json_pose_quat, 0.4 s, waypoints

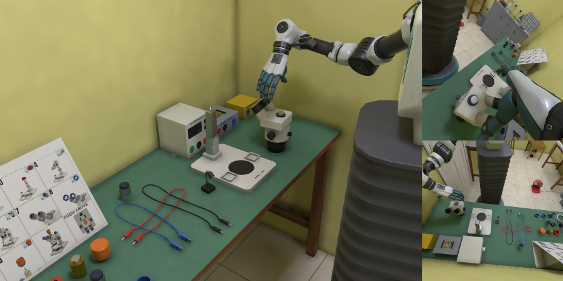R 452 -391 961, 0 0 -100, 9 100 0, 96, tips 15 -36 106, 21 130 107, 4 130 108, -13 131 105, -31 125 84. Base. Camera 123 946 1570, 35 -78 -51, -92 -39 -4
{"arm": {"position": [0.452, -0.391, 0.961], "rotation": [0.001, 0.047, 0.999, -0.002], "gripper": 0.096, "thumb": [0.015, -0.036, 0.106], "index": [0.021, 0.130, 0.107], "middle": [0.004, 0.130, 0.108], "ring": [-0.013, 0.131, 0.105], "little": [-0.031, 0.125, 0.084]}, "base": [0.000, 0.000, 0.000]}

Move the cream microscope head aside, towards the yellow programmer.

{"arm": {"position": [0.449, -0.391, 0.861], "rotation": [0.000, 0.047, 0.999, -0.001], "thumb": [0.014, -0.036, 0.107], "middle": [0.004, 0.131, 0.108], "ring": [-0.013, 0.131, 0.104], "little": [-0.031, 0.125, 0.083]}}
